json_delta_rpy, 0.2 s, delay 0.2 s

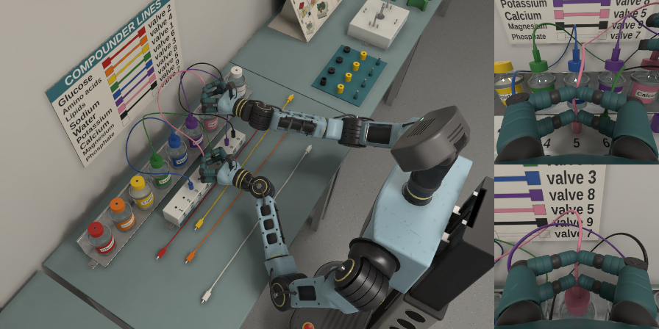R 761 -134 185, 100 0 -5, 0 -100 -1, 0, tips 19 -5 109, 19 7 109, -19 8 108, -19 -9 109. L 647 46 106, 100 0 -6, 0 -100 -3, 0, tips 19 5 109, 19 -7 109, -19 -8 109, -19 8 108. Base. Camera 109 665 1281, 29 -48 -83, -85 -53 1

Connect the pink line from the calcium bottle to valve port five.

{"right": {"position": {"x": -0.2, "y": -0.3, "z": 0.7}, "thumb": {"thumb_x": 0.0, "thumb_y": -1.0, "thumb_z": 0.9}, "index": {"index_x": 0.0, "index_y": 1.7, "index_z": 0.9}, "middle": {"middle_x": 0.0, "middle_y": 2.4, "middle_z": 0.8}, "ring": {"ring_x": 0.0, "ring_y": -1.8, "ring_z": 1.7}}}
